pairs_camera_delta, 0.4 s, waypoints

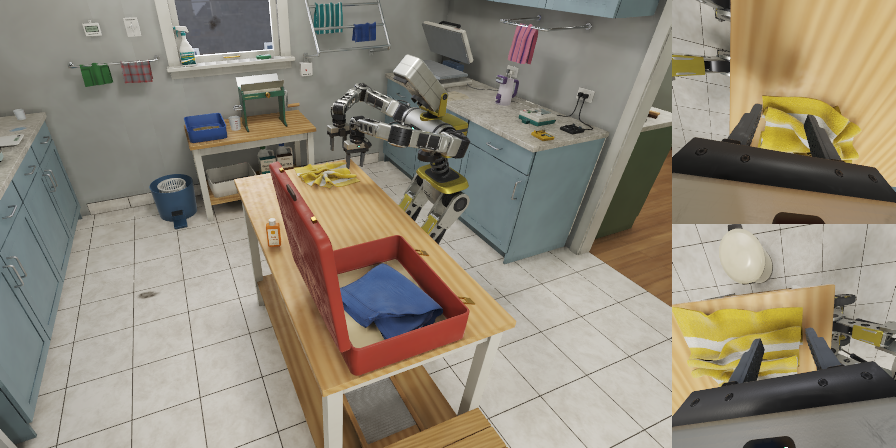R 11 -404 2148, -4 82 57, 88 -24 41, 59. L 90 -285 1968, -5 83 55, -92 17 -34, 60. Base. Camera 1818, -1 -83 -56

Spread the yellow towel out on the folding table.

R: position x=+8 y=+7 z=+21 rotation rx=-0.9 ry=+5.9 rz=+1.3 grip=+1 | L: position x=+7 y=+6 z=+25 rotation rx=+0.0 ry=+1.7 rz=-2.5 | base forward=+0 left=+0 turn_left=+0.0
